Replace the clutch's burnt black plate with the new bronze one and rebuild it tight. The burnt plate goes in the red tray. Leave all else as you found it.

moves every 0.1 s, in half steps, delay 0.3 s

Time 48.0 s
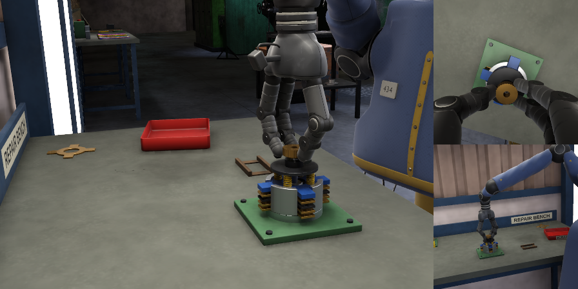C515 R531553444500600500437500578025t500475676i515522678m485522677e554430557

R502496501500416500500e495504496
R502496501502416501500e493506495
R500496500500416500500e493506497
R500496500500418500500e501502498
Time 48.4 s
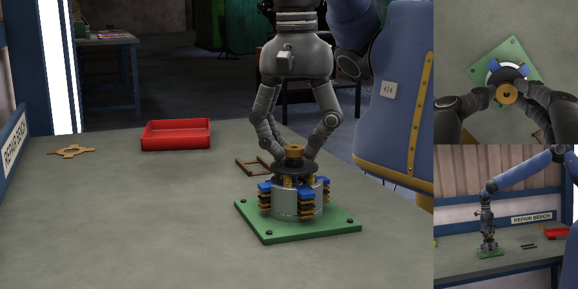C515 R531553445500600500404500528025t500475676i515522678m485523677e554430557

R500494500499444502500
R500496500499476502500
hold
hold
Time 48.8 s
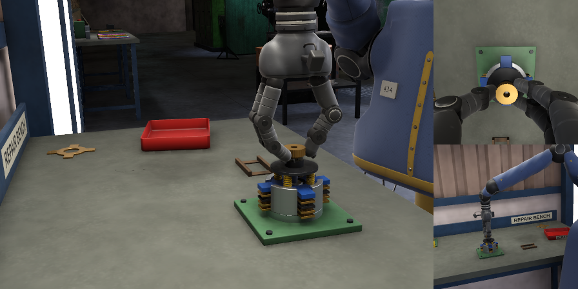C515 R531553445500600500403500475025t500475676i515522678m485522677e554429557

R501496498500506500500t500511496i500493498m500493498
R501496498500512500500t500502500i500499500m500499500
R500496500500530500500t500499500i500501500m500501500
R500496500500552500500t500498500i500503500m500503500
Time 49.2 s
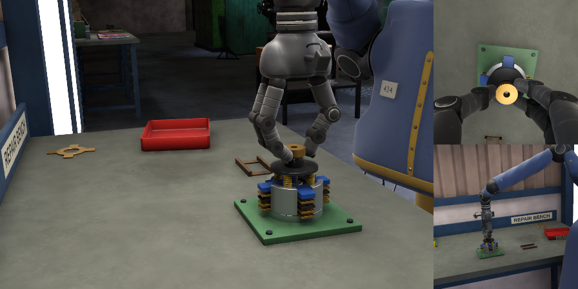C515 R531553445500600500404500473025t500475676i515522678m485523677e555429557

R502498501500582500500t500497500i500504500m500504500
R502498501500604500500t500496499i500507500m500506500
R502498501500616500500t500495499i500506500
R503498499500618500500t500497500
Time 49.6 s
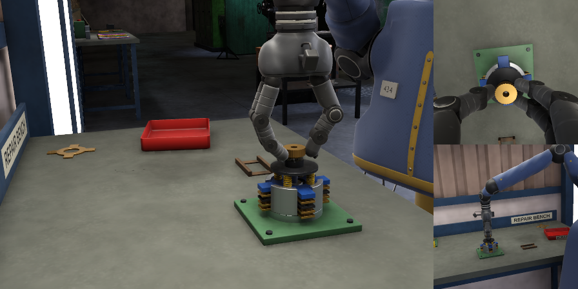C515 R531553445500600500400500509031t500471677i515524678m485525677e550432557

R504498500500618500500i500502500
R504498502500616500500m500501500
R502498501500614500500i500501500
R502500501500612500500
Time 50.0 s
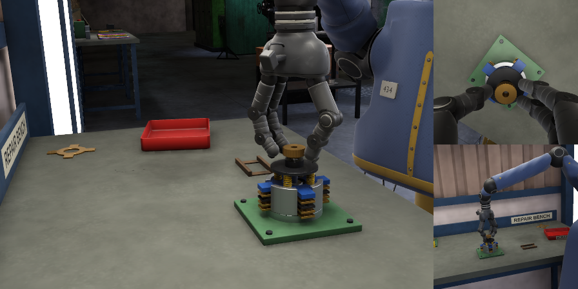C515 R531553444500600500433500574041t500467676i515530678m485530678e542436558

R502500501500610500500
R502498501500608500500
R502498501500608500500
R504500500500606500500
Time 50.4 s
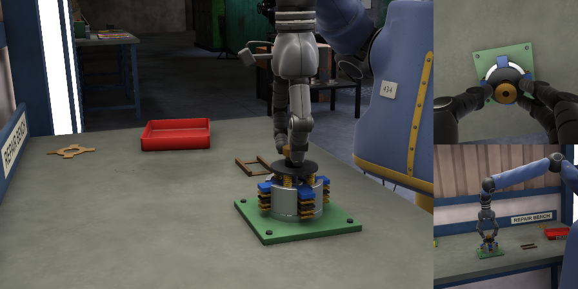C515 R531553445500600499519501598041t500467677i515531678m485531678e529446557

R504500500500606500500
R503498499500606500500e482532486
R502498501500606500500
R502498501500604500500
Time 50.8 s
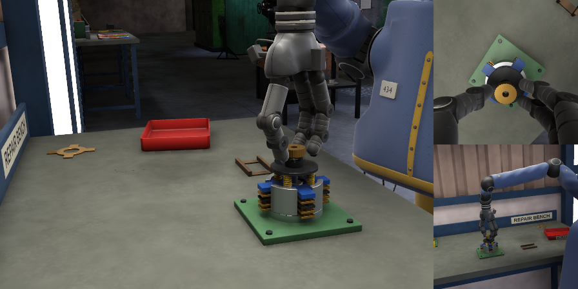C515 R531553445500600499576500565041t500467677i515531678m485531678e523453556

R502498501500602500500
R502498501500600500500e486528488
R502498501500600500500e493516491
R504498500500598500500e499508493
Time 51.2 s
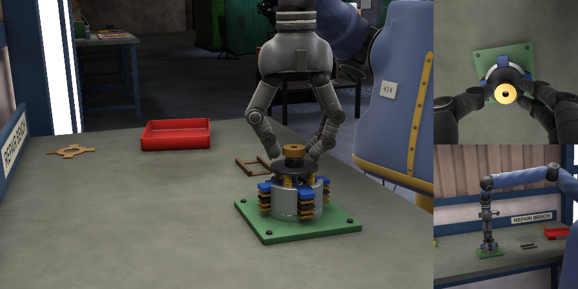C515 R531553445500600499600500494041t500467677i515531678m485531678e519459555

R504498500500598500500e502504494
R503498499500598500500e502504496
R502498501498598499500e499504497
R502498501498598499500e498504499
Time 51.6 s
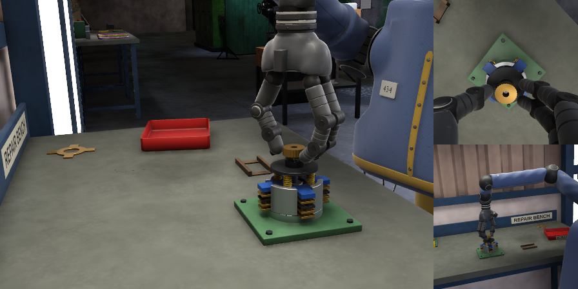C515 R531553445500600500571500429041t500467677i515531678m485531678e517462554

R502498501498598499500e499504497
R502498501500598500500e500504496
R502498501500596500500e500504496
R502498501500596500500e499504497
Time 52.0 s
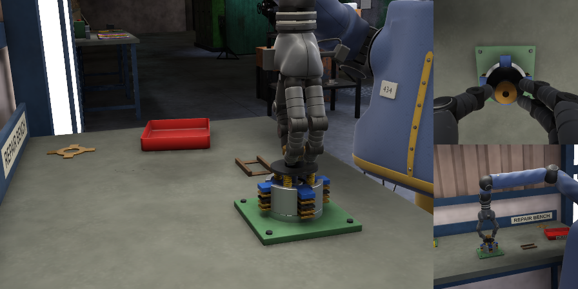C515 R531553445500600500498500400041t500467677i515531678m485531678e517462554

R502498501497592501500e499504497
R504498500499560502500
hold
R503498499
